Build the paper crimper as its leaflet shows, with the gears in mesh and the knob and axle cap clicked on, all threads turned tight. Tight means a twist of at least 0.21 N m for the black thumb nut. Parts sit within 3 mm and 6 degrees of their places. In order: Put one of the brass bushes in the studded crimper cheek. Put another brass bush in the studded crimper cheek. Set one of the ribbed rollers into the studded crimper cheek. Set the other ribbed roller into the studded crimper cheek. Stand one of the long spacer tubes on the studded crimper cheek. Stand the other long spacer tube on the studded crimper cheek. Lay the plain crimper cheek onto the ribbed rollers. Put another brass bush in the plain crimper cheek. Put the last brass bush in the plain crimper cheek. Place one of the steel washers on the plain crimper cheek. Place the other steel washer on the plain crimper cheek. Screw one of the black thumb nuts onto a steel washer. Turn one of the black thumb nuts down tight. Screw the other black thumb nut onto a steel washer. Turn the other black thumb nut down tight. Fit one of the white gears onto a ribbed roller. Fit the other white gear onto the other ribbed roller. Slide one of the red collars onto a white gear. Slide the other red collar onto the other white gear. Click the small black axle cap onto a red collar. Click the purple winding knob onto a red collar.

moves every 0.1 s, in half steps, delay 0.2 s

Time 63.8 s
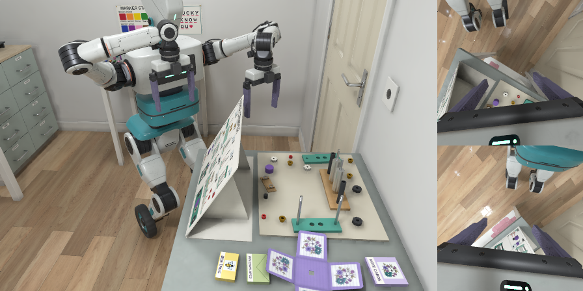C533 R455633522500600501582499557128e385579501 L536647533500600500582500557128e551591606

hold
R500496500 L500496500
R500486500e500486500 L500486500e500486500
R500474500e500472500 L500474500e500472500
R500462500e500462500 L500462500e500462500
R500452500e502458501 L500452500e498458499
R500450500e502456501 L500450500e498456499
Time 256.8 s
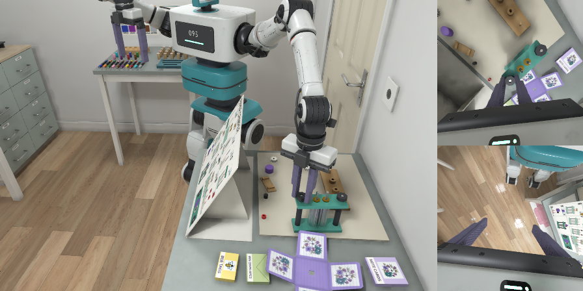C533 R417596550501600500576499435128e378543613 L551654418500600500564500424026e551549482

L500500500500604500500
L500500500500604500500
L500500500499604502500
L500500500499604502500
L500500500500604500500
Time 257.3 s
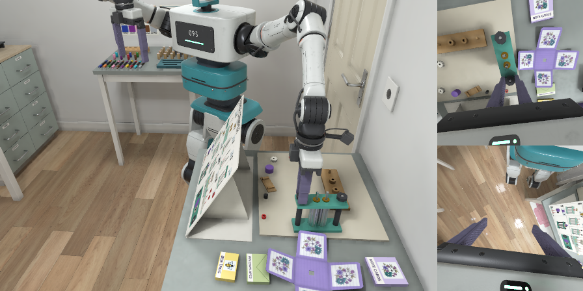C533 R417596550501600500576499435128e378543613 L551654418500600500472500404026e559551483

L500500500500604500500
L500500500499604502500
L502500501499604502500
L502500501500604500500
L500500500500604500500
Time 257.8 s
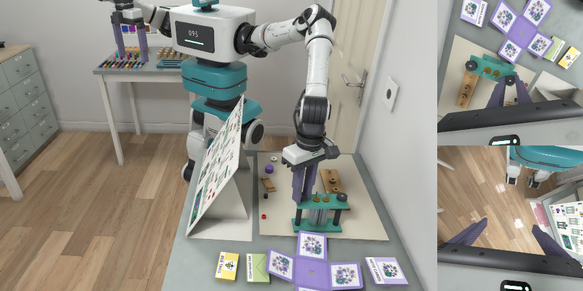C533 R417596550501600500576499435128e378543613 L551655418500600500402500479026e566556484

L500500500500604500500
L502500501499604502500
L502500501500604500500
L502500501500604500500
L502500501500604500500
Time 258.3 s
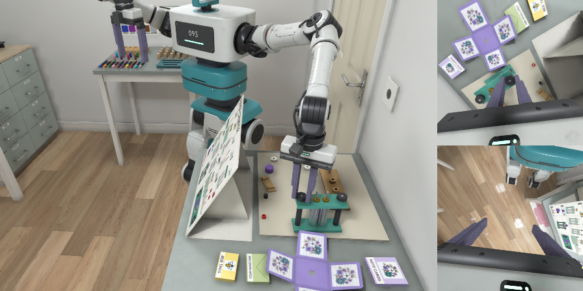C533 R417596550501600500576499435128e378543613 L551655418500600500422500562026e571560485

L502500501500604500500
L502500501500604500500
L503500500500604500500
L503500500500604500500
L503500500500604500500
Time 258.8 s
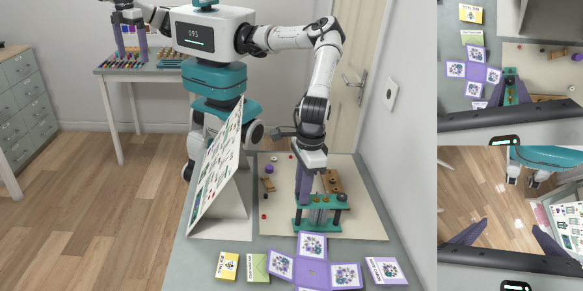C533 R417596550501600500576499435128e378543613 L551655418500600500508500600026e574564486

L503500500500604500500
L503500500500604500500
L501500498500604500500
L501500498498598499500
L503500500498562499500
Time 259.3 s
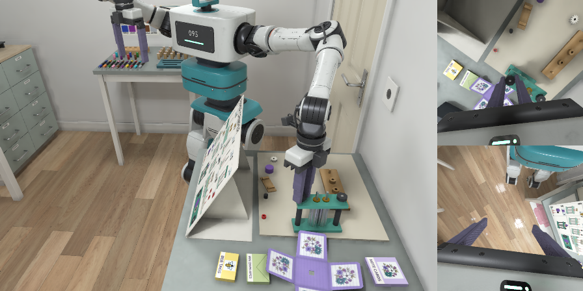C533 R417596550501600500576499435128e378543613 L551655418499600500591500541026e575566486

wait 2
L501500498
hold
L501500498500500500510
L501500498500500500507
hold
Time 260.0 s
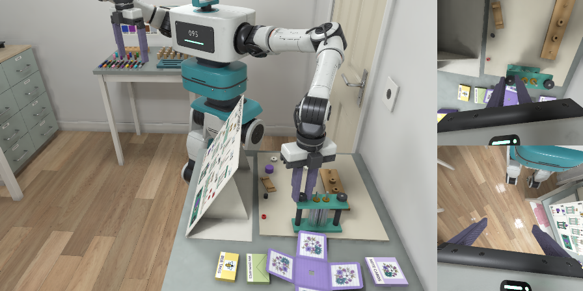C533 R417596550501600500576499435128e378543613 L551655418499600500597500523026e576567486

L500500500
L500500500500490500500
L500500500500452500500
L498500499500412500500e499496502
L497500500500394500500
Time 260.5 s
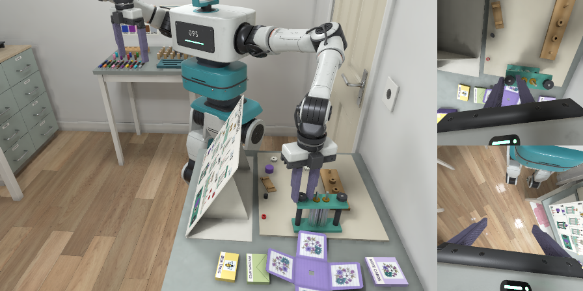C533 R417596550501600500576499435128e378543613 L552655418500600500593500538033e575567486

L499500502500390500500
L500500500500390500500
L500500500500390500500
L500500500500390500500
L500500500502390501500
